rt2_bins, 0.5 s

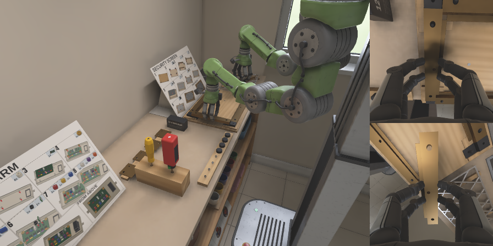R 393 -411 119, 0 0 -100, 83 -55 0, 22, tips 18 -19 145, 18 19 145, -18 19 145, -18 -19 145. L 452 -77 43, 0 0 -100, 0 -100 0, 22, tips 18 19 146, 18 -19 146, -18 -19 146, -18 19 145. Base. Camera 122 861 676, 38 -74 -56, -90 -44 -3

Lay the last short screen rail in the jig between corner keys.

0 128 128 128 128 128 128 240 128 128 128 128 128 128 128 128 128 128 128 128 129 128 120 128 128 128 240 128 128 128 128 128 128 128 128 128 128 128 128 128 128 128
